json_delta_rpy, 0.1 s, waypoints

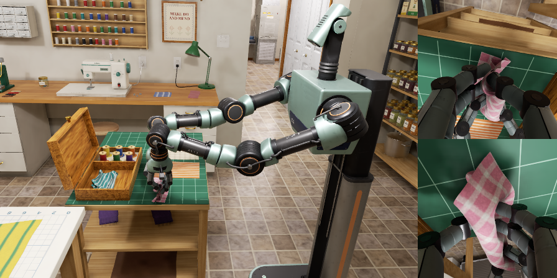R 670 4 897, -3 35 -94, -99 14 8, 16, tips 0 -18 145, 12 17 146, -12 14 147. L 653 77 918, 0 -17 -99, 99 10 -2, 0, tips 0 7 146, 12 -4 148, -12 -4 146. Base. Camera 570 1143 1582, -8 -92 -40, -100 7 3

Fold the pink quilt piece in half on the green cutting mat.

{"right": {"position": {"x": 4.2, "y": -2.0, "z": 0.9}, "rotation": {"roll": 0.3, "pitch": 0.1, "yaw": 0.0}, "grip": 0.05, "thumb": {"thumb_x": 0.0, "thumb_y": 5.2, "thumb_z": 0.0}, "index": {"index_x": 0.0, "index_y": -5.1, "index_z": 0.0}, "middle": {"middle_x": 0.0, "middle_y": -6.4, "middle_z": 0.0}}, "left": {"position": {"x": 0.0, "y": -0.1, "z": 0.0}, "rotation": {"roll": 0.4, "pitch": -0.3, "yaw": 0.0}, "thumb": {"thumb_x": 0.0, "thumb_y": -15.4, "thumb_z": -7.5}, "index": {"index_x": 0.0, "index_y": 14.0, "index_z": -6.9}, "middle": {"middle_x": 0.0, "middle_y": 10.0, "middle_z": -4.9}}, "base": {"forward": -0.3, "left": -0.1, "turn_left": 0.0}}
